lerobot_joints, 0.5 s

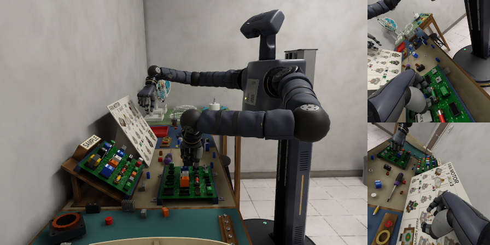R joints 89 54 -79 90 105 -66 -26, 577 -221 193, 0 0 -100, 50 86 1, 16, tips 15 25 124, 15 68 125, 6 44 74, -10 40 66, -21 39 60. L joints 55 66 -62 104 109 -74 -69, 432 257 51, 1 1 -100, 16 99 1, 2, tips 16 -34 123, 16 -58 123, 6 -44 72, -10 -40 63, -21 -39 57. Torso joints 634. Base. Camera 594 1064 401, -15 -97 -21, -99 16 -3
{"right_j1.pos": 88.9, "right_j2.pos": 53.9, "right_j3.pos": -79.3, "right_j4.pos": 89.8, "right_j5.pos": 105.0, "right_j6.pos": -65.9, "right_j7.pos": -26.2, "right_grip.pos": 17, "right_thumb_x.pos": 15.0, "right_thumb_y.pos": 24.7, "right_thumb_z.pos": 123.9, "right_index_x.pos": 15.3, "right_index_y.pos": 68.4, "right_index_z.pos": 125.3, "right_middle_x.pos": 6.4, "right_middle_y.pos": 43.5, "right_middle_z.pos": 74.1, "right_ring_x.pos": -9.8, "right_ring_y.pos": 39.9, "right_ring_z.pos": 66.0, "right_little_x.pos": -21.4, "right_little_y.pos": 38.7, "right_little_z.pos": 59.6, "left_j1.pos": 55.0, "left_j2.pos": 65.9, "left_j3.pos": -62.0, "left_j4.pos": 104.2, "left_j5.pos": 109.4, "left_j6.pos": -73.6, "left_j7.pos": -69.4, "left_grip.pos": 2, "left_thumb_x.pos": 15.6, "left_thumb_y.pos": -33.7, "left_thumb_z.pos": 122.9, "left_index_x.pos": 16.2, "left_index_y.pos": -58.2, "left_index_z.pos": 123.5, "left_middle_x.pos": 6.0, "left_middle_y.pos": -43.6, "left_middle_z.pos": 71.6, "left_ring_x.pos": -9.7, "left_ring_y.pos": -40.2, "left_ring_z.pos": 63.3, "left_little_x.pos": -21.2, "left_little_y.pos": -39.1, "left_little_z.pos": 57.2, "t1.pos": 634.0, "forward.pos": 0.0, "left.pos": 0.0, "turn_left.pos": 0.0}

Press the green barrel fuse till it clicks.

{"right_j1.pos": 89.0, "right_j2.pos": 53.9, "right_j3.pos": -79.3, "right_j4.pos": 89.7, "right_j5.pos": 105.1, "right_j6.pos": -66.0, "right_j7.pos": -26.2, "right_grip.pos": 17, "right_thumb_x.pos": 15.7, "right_thumb_y.pos": 24.8, "right_thumb_z.pos": 123.9, "right_index_x.pos": 15.2, "right_index_y.pos": 68.1, "right_index_z.pos": 125.2, "right_middle_x.pos": 6.3, "right_middle_y.pos": 43.7, "right_middle_z.pos": 74.0, "right_ring_x.pos": -9.8, "right_ring_y.pos": 39.9, "right_ring_z.pos": 65.9, "right_little_x.pos": -21.2, "right_little_y.pos": 38.6, "right_little_z.pos": 59.7, "left_j1.pos": 57.1, "left_j2.pos": 63.6, "left_j3.pos": -61.3, "left_j4.pos": 108.5, "left_j5.pos": 109.0, "left_j6.pos": -75.7, "left_j7.pos": -64.1, "left_grip.pos": 16, "left_thumb_x.pos": 15.3, "left_thumb_y.pos": -24.2, "left_thumb_z.pos": 124.3, "left_index_x.pos": 15.4, "left_index_y.pos": -69.4, "left_index_z.pos": 125.4, "left_middle_x.pos": 6.0, "left_middle_y.pos": -43.8, "left_middle_z.pos": 73.8, "left_ring_x.pos": -9.9, "left_ring_y.pos": -40.2, "left_ring_z.pos": 65.4, "left_little_x.pos": -21.0, "left_little_y.pos": -39.1, "left_little_z.pos": 59.0, "t1.pos": 633.4, "forward.pos": 0.0, "left.pos": 0.0, "turn_left.pos": 0.0}
